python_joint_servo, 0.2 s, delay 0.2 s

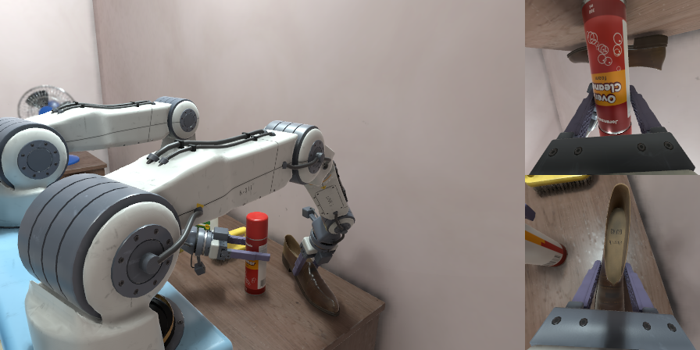R joints -14 81 56 47 34 87, 859 65 830, 17 47 -87, 94 -35 0, 43. L joints 15 81 114 131 90 169, 757 123 898, 81 -56 -17, 57 82 0, 56. Torso joints 813. Camera 186 -497 1377, 64 71 -31, 75 -66 3
right.servo_j([-0.249, 1.410, 0.986, 0.820, 0.594, 1.521])
right.gripper.move(0.043)
left.servo_j([0.260, 1.409, 1.988, 2.290, 1.563, 2.948])
left.gripper.move(0.056)
torso.move(0.813)

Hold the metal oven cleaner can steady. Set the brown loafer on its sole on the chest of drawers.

right.servo_j([-0.249, 1.442, 0.955, 0.824, 0.592, 1.517])
right.gripper.move(0.033)
left.servo_j([0.261, 1.411, 1.985, 2.289, 1.565, 2.948])
left.gripper.move(0.052)
